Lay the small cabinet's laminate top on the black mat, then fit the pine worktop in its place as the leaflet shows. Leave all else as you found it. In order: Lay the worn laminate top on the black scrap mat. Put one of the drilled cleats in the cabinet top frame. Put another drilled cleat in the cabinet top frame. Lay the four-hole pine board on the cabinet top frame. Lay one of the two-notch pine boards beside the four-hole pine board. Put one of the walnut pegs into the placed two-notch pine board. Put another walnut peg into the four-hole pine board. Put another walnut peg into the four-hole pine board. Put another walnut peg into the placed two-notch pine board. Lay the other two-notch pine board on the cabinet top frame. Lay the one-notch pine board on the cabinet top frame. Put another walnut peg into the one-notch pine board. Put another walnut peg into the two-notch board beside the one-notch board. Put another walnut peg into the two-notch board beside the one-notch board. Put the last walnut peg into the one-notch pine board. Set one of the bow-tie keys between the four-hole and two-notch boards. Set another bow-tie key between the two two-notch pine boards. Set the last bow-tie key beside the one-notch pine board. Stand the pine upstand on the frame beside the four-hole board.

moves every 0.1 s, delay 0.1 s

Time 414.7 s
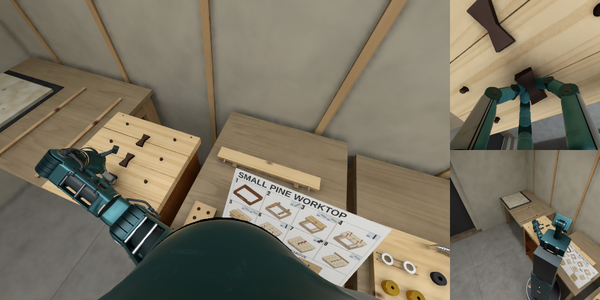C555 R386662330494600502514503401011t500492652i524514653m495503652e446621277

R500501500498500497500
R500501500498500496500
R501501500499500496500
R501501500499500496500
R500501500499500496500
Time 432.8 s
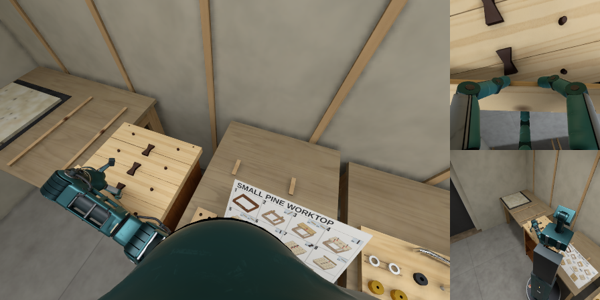C555 R390669314502600500547499412066t500462651i529517650m454527653e453630269

R479500487499488502500
R487499492500492501500
R493499496500496501500
R496499498500498501500
hold
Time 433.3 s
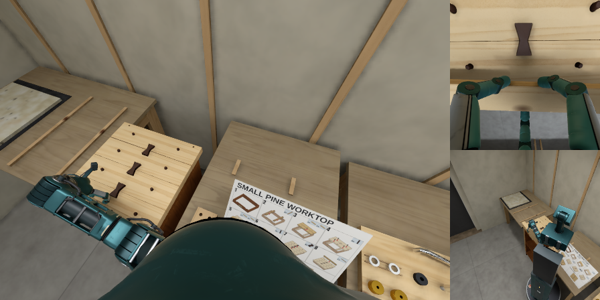C555 R381669309500600500562500421066t500462651i529517650m454527653e449628268

hold
hold
R501506500499499501500
R501513500499497502500
R501517500
R501516500
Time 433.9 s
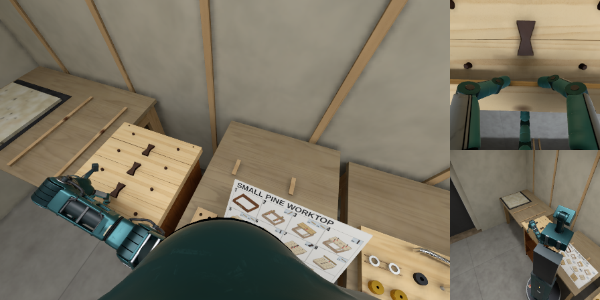C555 R381672309499600499564500423066t500462651i529517650m454527653e451629268

R500511500
R500505500
R500501500
hold
hold
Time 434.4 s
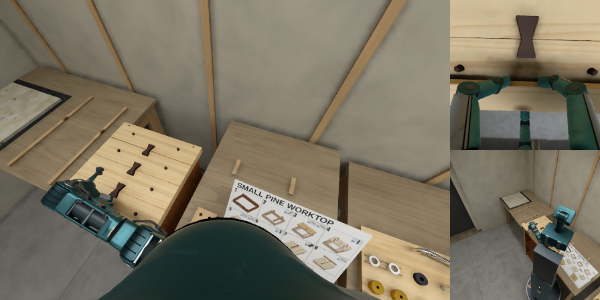C555 R381678309499600499564501423066t500462651i529517650m454527653e452630267

hold
R500504500
R499509500
R500509500
R500506500500500501500
R500504500
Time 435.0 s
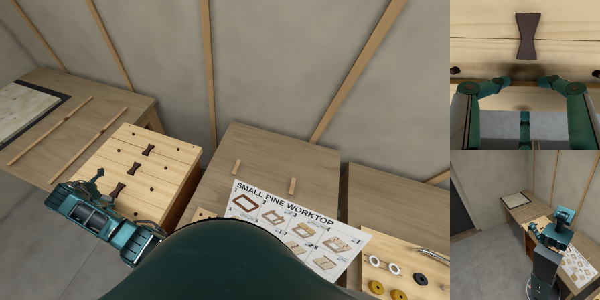C555 R380681309499600499564501423066t500462651i529517650m454527653e452630267

R500502500
hold
hold
R500502500t500502500i495497499m522487496
Rt500492501i506504501m511494499
Rt500481502i518511502m499501500
